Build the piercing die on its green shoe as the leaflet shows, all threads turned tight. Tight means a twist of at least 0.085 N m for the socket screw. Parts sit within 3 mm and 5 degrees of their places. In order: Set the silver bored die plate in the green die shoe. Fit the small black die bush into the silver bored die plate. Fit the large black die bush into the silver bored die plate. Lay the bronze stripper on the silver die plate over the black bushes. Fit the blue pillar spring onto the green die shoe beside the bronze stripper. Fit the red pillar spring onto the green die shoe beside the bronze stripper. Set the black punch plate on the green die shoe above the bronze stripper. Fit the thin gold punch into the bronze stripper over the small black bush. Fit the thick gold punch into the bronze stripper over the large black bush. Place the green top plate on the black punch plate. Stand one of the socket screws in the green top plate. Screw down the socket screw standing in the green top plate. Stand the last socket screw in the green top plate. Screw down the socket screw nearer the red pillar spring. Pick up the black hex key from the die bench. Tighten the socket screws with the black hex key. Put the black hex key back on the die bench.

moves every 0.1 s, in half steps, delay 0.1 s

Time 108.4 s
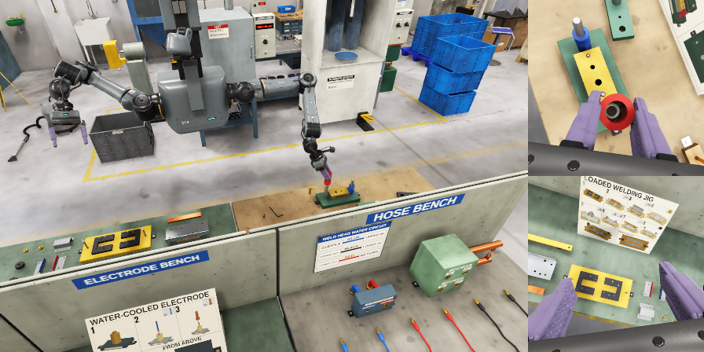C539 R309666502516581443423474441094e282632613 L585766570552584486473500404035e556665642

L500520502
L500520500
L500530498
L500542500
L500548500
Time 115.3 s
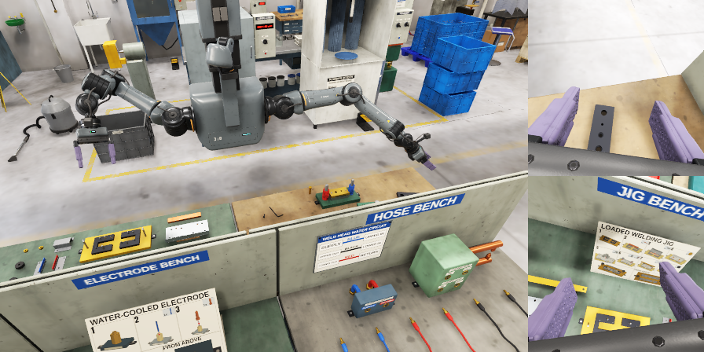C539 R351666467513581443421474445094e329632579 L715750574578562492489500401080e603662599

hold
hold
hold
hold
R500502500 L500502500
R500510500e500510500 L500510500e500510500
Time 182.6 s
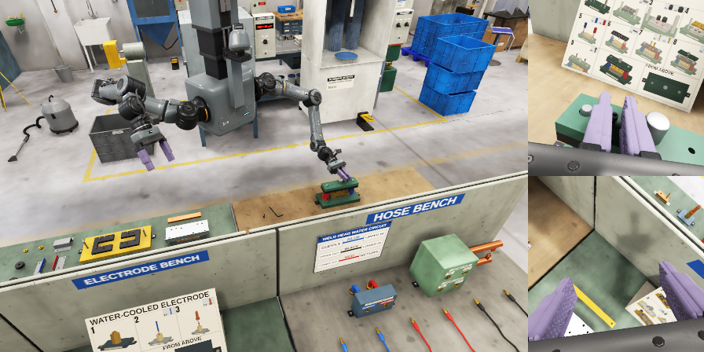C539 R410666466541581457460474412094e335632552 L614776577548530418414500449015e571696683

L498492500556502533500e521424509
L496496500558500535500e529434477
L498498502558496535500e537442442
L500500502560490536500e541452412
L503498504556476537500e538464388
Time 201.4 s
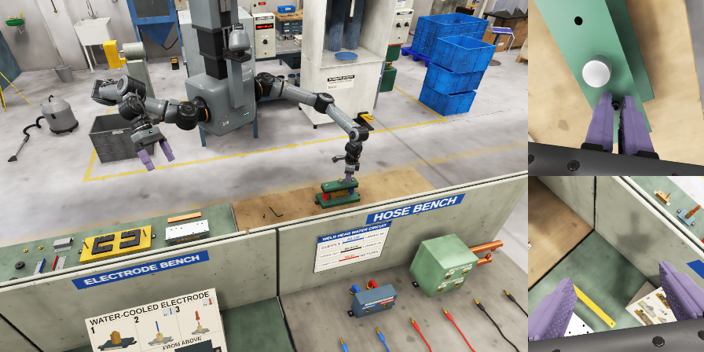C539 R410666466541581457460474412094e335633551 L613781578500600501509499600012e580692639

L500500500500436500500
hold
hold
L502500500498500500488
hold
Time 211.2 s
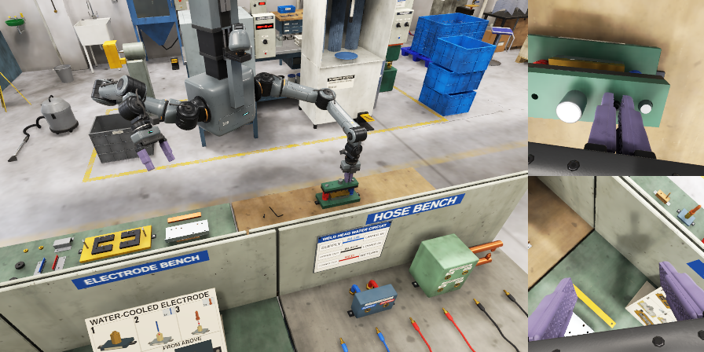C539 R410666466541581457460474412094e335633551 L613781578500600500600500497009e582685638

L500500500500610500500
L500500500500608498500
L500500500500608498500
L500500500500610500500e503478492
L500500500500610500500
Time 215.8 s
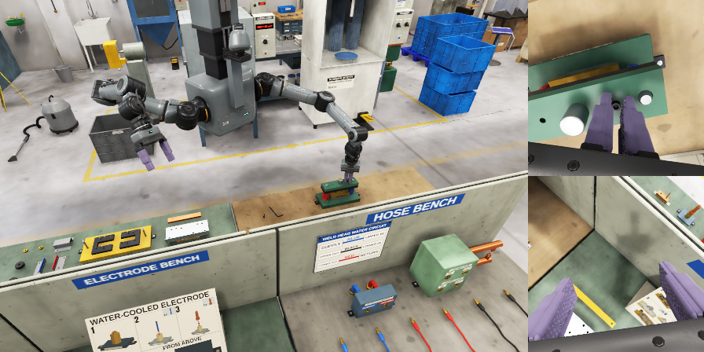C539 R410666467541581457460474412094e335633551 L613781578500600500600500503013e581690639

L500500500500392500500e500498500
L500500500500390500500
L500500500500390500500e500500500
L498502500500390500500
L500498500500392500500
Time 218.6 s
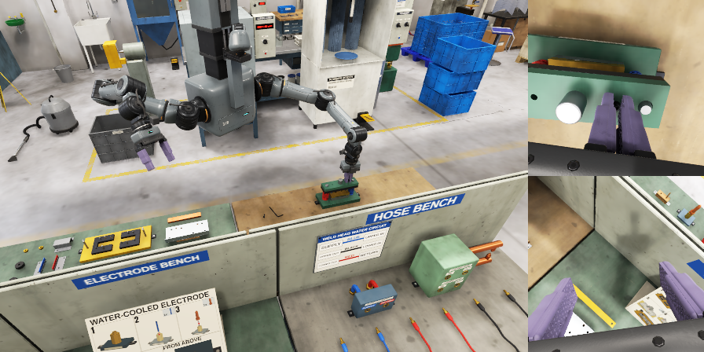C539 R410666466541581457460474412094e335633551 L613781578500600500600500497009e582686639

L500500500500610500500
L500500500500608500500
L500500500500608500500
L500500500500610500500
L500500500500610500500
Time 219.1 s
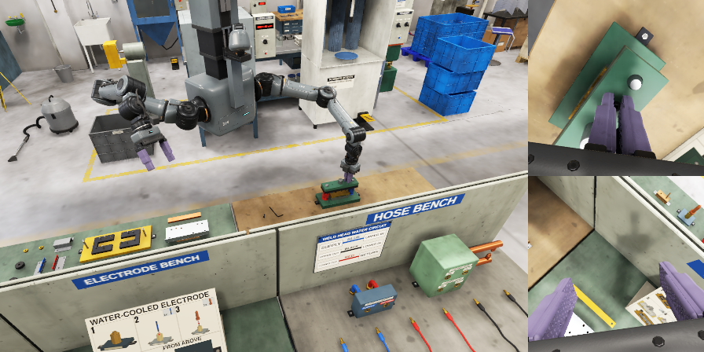C539 R410666466541581457460474412094e335633551 L613781578500600500548500412009e582681638

L500500500500608500500e503478490
L500500500500608500500
L500500500500608500500
L500500500500610498500
L500500500500610500500
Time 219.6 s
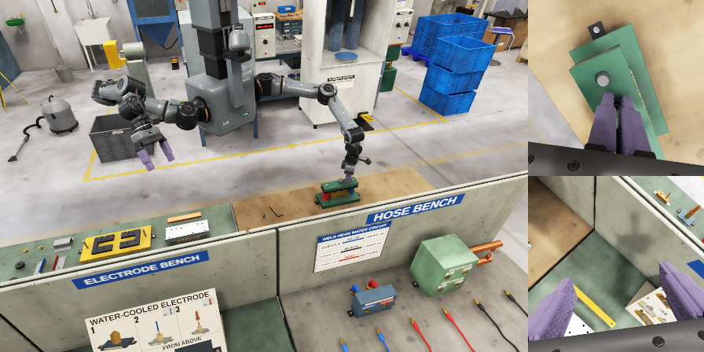C539 R410666466541581457460474412094e335633551 L613781578500600500449500414009e583676635

L500500500500608500500e500474488
L500500500500608500500
L500500500500608500500e499488494
L500500500500610500500e498496500
L500500500500610500500e500498496
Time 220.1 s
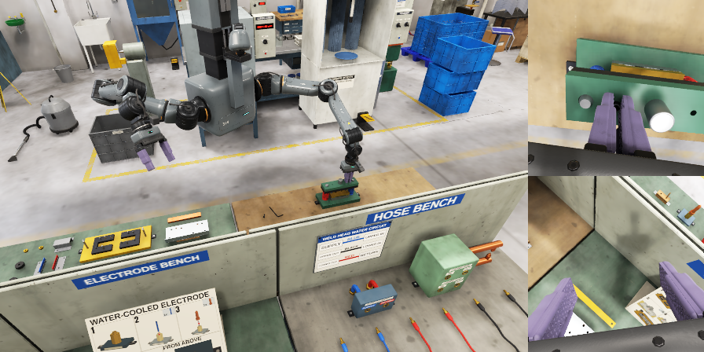C539 R410666466541581457460474412094e335633551 L613782578500600500400500501009e583671633

L500500500500608500500e500500498
L500500500500608500500
L500500500500602500510
L500500500500564500504
hold
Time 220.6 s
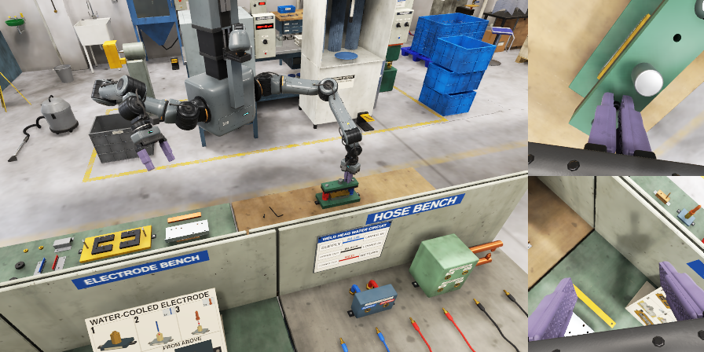C539 R410666466541581457460474412094e335633551 L613782578500600500438500578013e583669631

hold
L500498500500500500500
hold
hold
hold
L500500500500456500500
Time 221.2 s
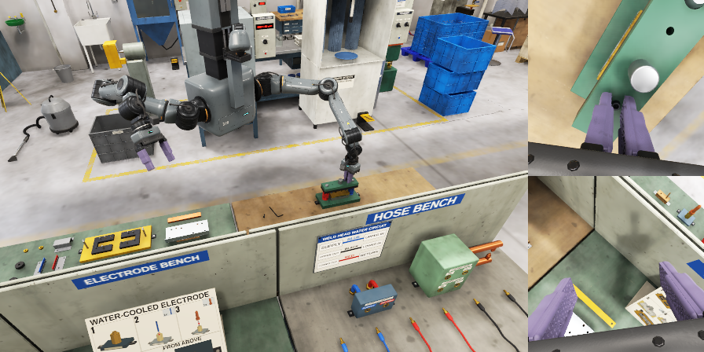C539 R410666466541581457460474412094e335633551 L613781578500600500439500579013e583669632

L500500500500410500500
L500502500500396500500
L500500500500396500500
L500500500500396500500
L500500500500396500500
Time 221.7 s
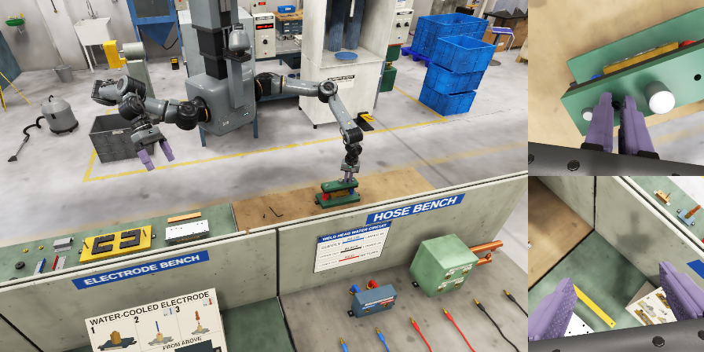C539 R410666466541581457460474412094e335633551 L613781578500600500400500508013e583675635

L500500500500396500500
L502500500500394500500
L500502500500396500500
L500502500500396500500
L500500500500396500500
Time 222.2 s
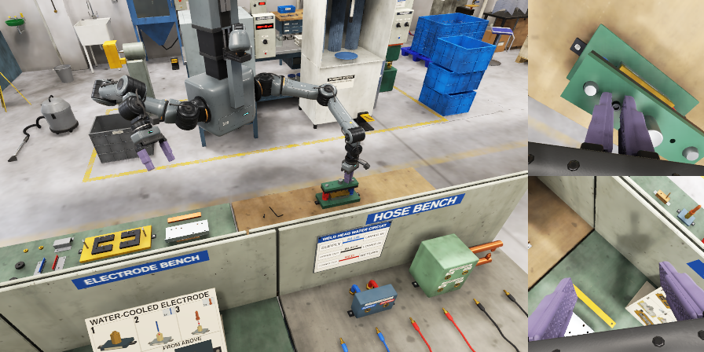C539 R410666466541581457460474412094e335633551 L613781578500600499439499421013e582681637

L500500500500396500500
L500500500500396500500
L500500500500396500500e498512504
L500500500500396500500
L500500500502396500500
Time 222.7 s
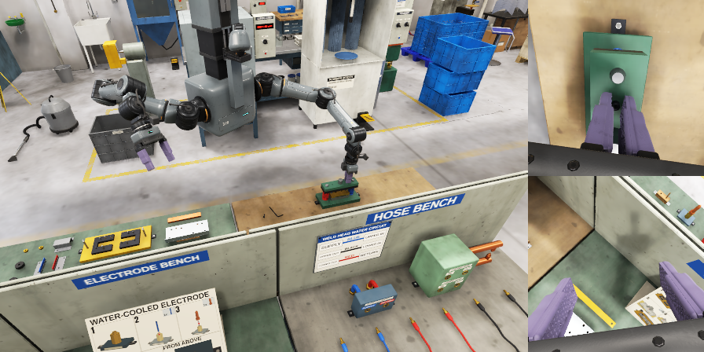C539 R410666466541581457460474412094e335633551 L613781578500600499533499406013e582685639

L500500500500394500500
L500500500500394500500
L500500502500396500500
L500500500500396500500
L500500500500396500500e498508498
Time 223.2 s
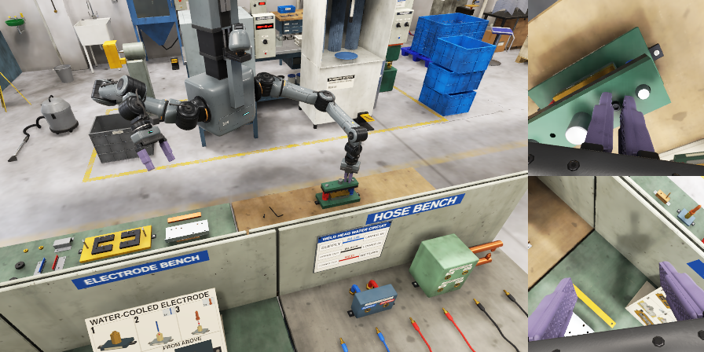C539 R410666466541581457460474412094e335633551 L613781578501600500597499477013e581690639

L500500500500396500500e500500498
L500500498500396500500
L500500500500396500500e498502500
L498502500500396500500e500496500
L500500500500396500500
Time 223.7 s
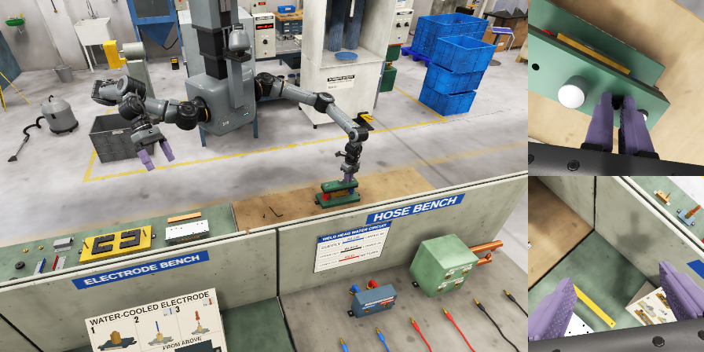C539 R410666466541581457460474412094e335633551 L613781578500600501572499569013e580690639

L500500500500396500500e500500500
L498500500500402500500
L500498500500438500500
hold
hold
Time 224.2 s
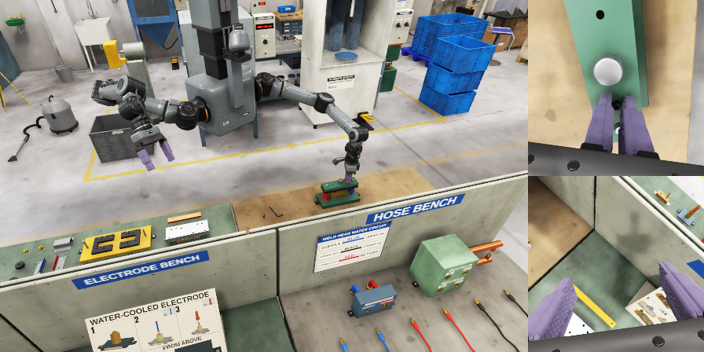C539 R410666466541581457460474412094e335633551 L613781578500600501504499600013e580691639

L500500498498500500487
hold
hold
hold
L500500500
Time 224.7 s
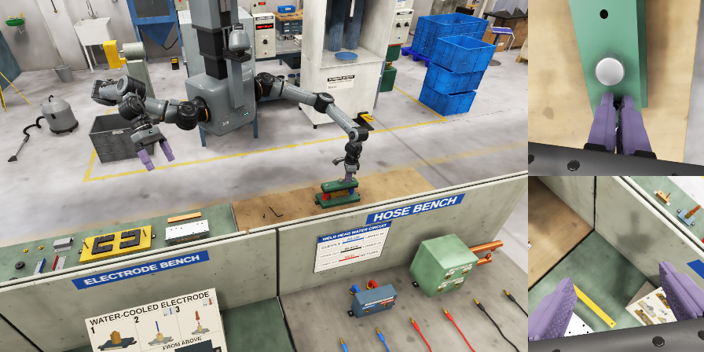C539 R410666467541581457460474412094e335633551 L613781578500600500504500600009e580691639

hold
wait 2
L500500500500544500500e502490498
L500500500500590500500
L500500500500604500500
L500500500500604500500
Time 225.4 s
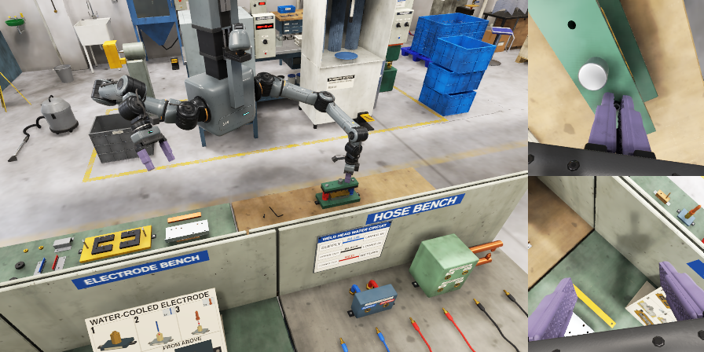C539 R410666467541581457460474412094e335633551 L613781578500600500554500584008e581689639

L500500500500604500500e504482497
L500500500500604500500
L500500500500604500500
L500500500500604498500
L500500500500604498500e505478495
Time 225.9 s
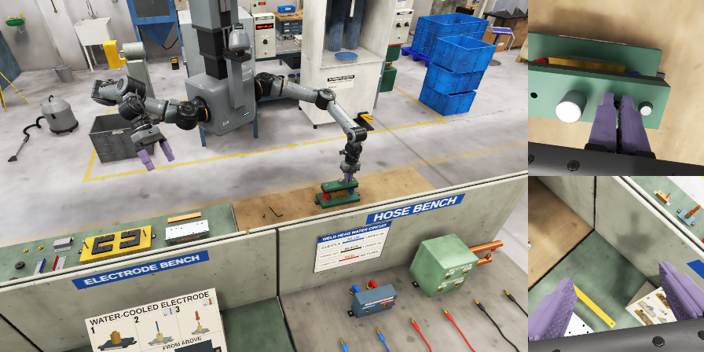C539 R410666467541581457460474412094e335633551 L613781578500600500600500501008e582685638

L500500500500604500500
L500500500500604500500
L500500500500606500500
L500500500500606500500
L500500500500604500500
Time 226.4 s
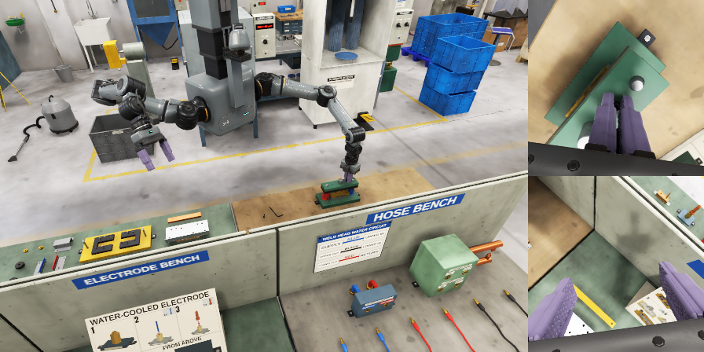C539 R410666466541581457460474412094e334633551 L613782578500600500555500416008e583680637

L500500500500604498500e503476492
L500500500500606498500
L500500500500606500500
L500500500500604500500
L498498500500604500500
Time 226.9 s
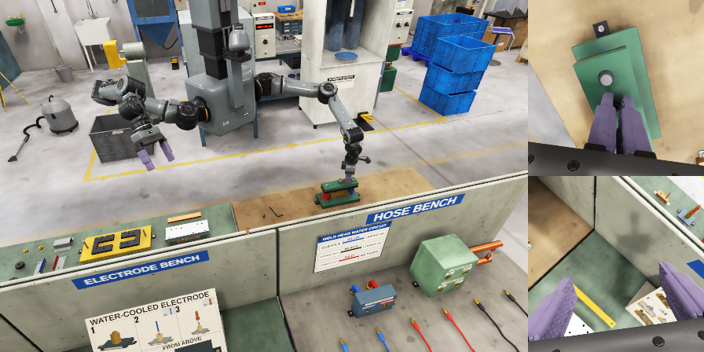C539 R410666466541581457460474412094e335633551 L613782578500600499460500408009e583674635

L500498500500606500500
L500498500500606500500
L500498500502604500500e499496492
L500498500500606500500
L500500500500606500500e500498498
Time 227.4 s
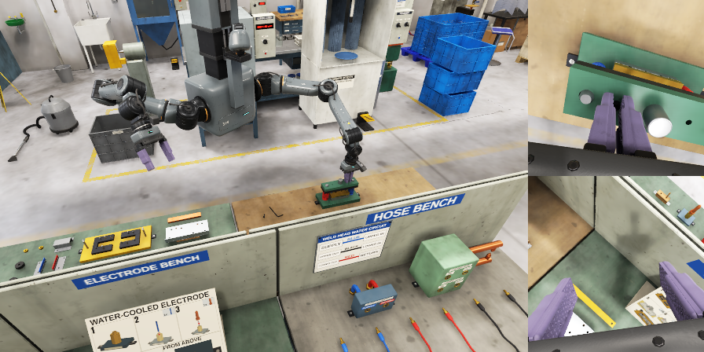C539 R410666466541581457460474412094e335633551 L613782578500600500401500484009e583671633

L500500500500604500500e500504502
L500500500500604500500
L500500500500606500500
L500500500500598500510
L500500500500562500504
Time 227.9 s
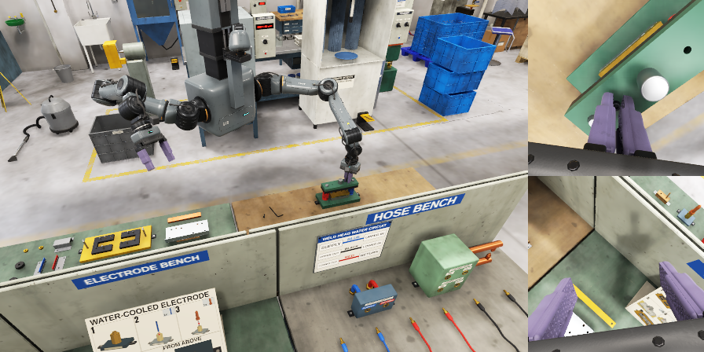C539 R410666466541581457460474412094e335633551 L613782578500600500431500573009e583669631

hold
hold
L500500500500500500500
hold
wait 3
L500482500500498500521
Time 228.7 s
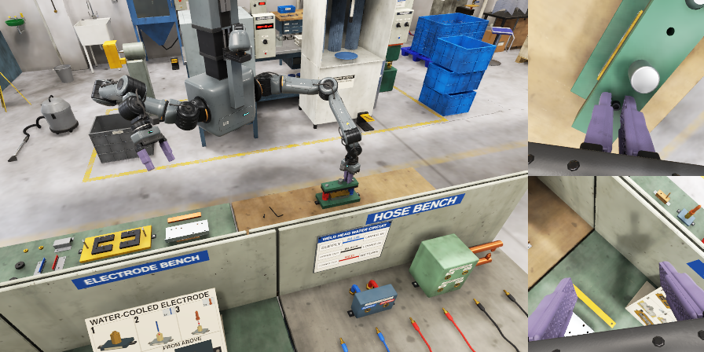C539 R410666466541581457460474412094e335633551 L613782578500600500439500579013e582668631

L494464497
L475448491500492500500
L450444482500486500500
L425456474500484500500
L407474468500484500500
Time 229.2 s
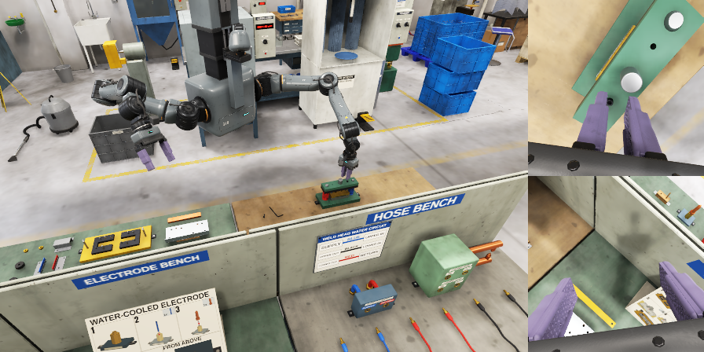C539 R410666467541581457460474412094e335633551 L605770575500600500433500574034e583661635

L400486465502482502500
L400492463500482502500
L400498465500482500500
L399500467500482500500
L400500463500482500500
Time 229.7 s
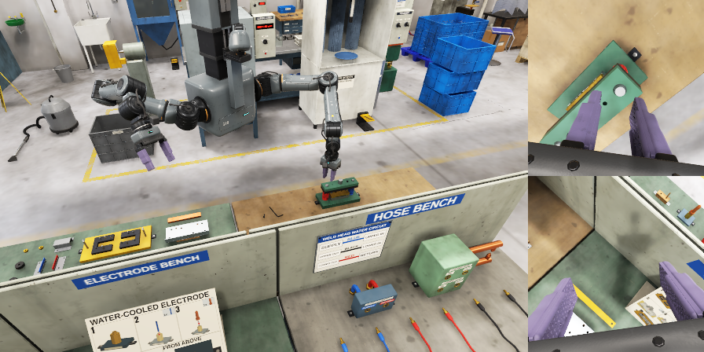C539 R410666467541581457460474412094e335633551 L578767566500600500421500562034e582661629

L400500463500482502500
L398502465500482502500
L400500465500482500500
L400500465500482500500
L400500465500482500500
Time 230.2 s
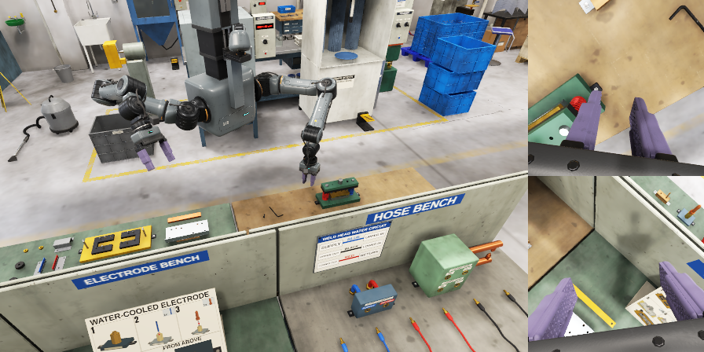C539 R410666466541581457460474412094e335633551 L550767556500600500412500547034e577665614

L400500465500482500500
L400500465500482500500
L400502465500482502500
L400508465500482502500
L403520466500482500500e440522430
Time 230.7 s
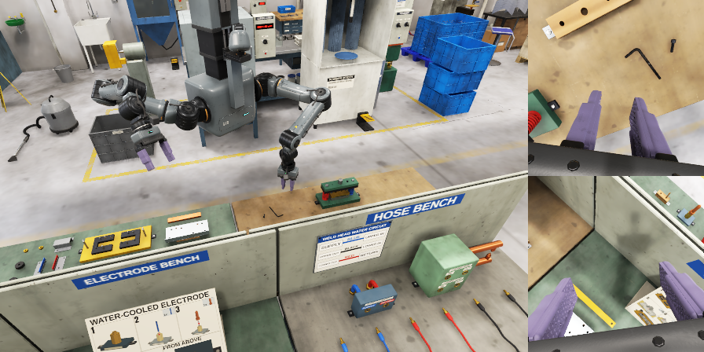C539 R410666466541581457460474412094e335633551 L522767546500600500405500531034e565670595

L407534466500482500500
L419554472500484500500
L432574477500484500500
L450588484500482500500
L463596487498482500500
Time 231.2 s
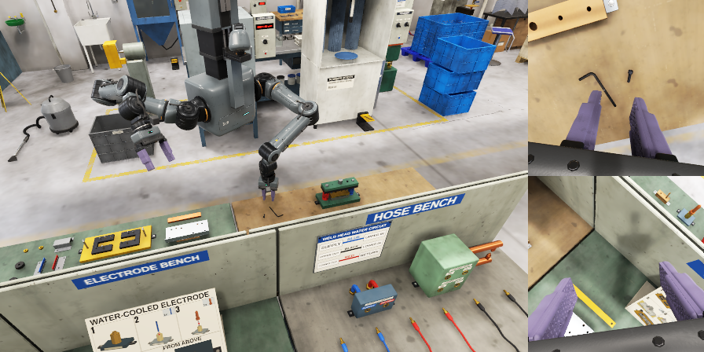C539 R410666466541581457460474412094e335633551 L500782538500600500401500515034e548684581

L479596493498484500500
L488588497500486500500
L496568498500488500500
L500548498498492500500
L502524500
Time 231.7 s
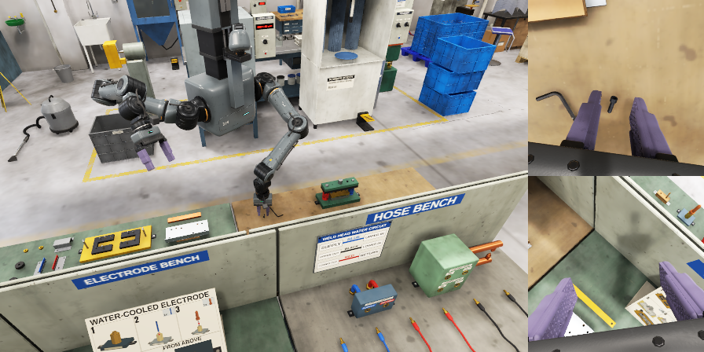C539 R410666466541581457460474412094e335633551 L495805537500600500400500501034e540698581

hold
hold
L500502500500508500500
L500508502500516500500
L500514502500518500500
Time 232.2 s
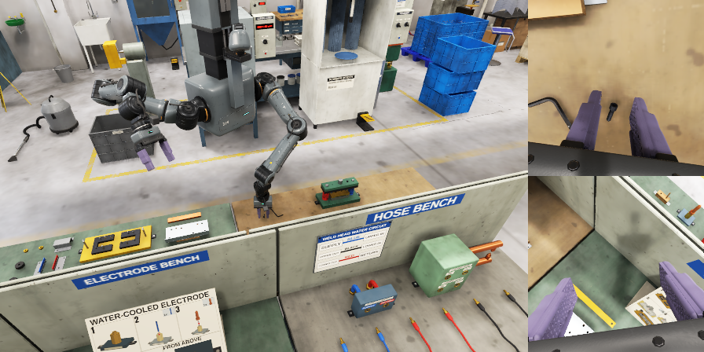C539 R410666466541581457460474412094e335633551 L495807537500600500400500504034e540698581

L498518504500518500500
L498518502
L500518500
hold
hold
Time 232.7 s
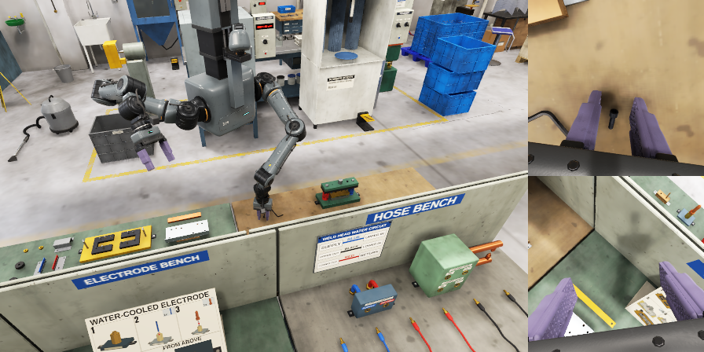C539 R410666466541581457460474412094e335633551 L495812537500600500401500514034e538700580

L500500500500500500466
hold
hold
hold
hold
hold
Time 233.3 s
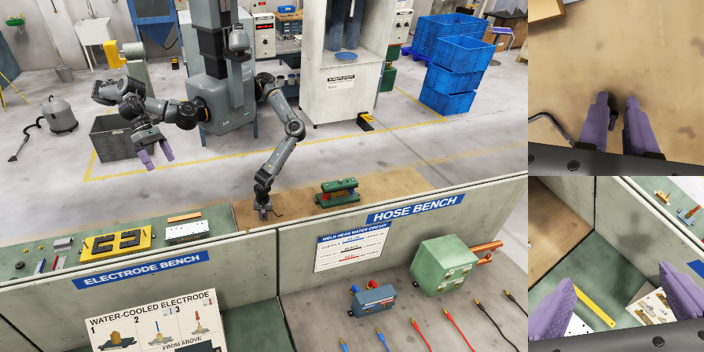C539 R410666466541581457460474412094e335633551 L495812538500600500401500514009e538700580

hold
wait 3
L502484500498500500500
L508466503494500501500
L531456512484496502500
L558454523471492504500
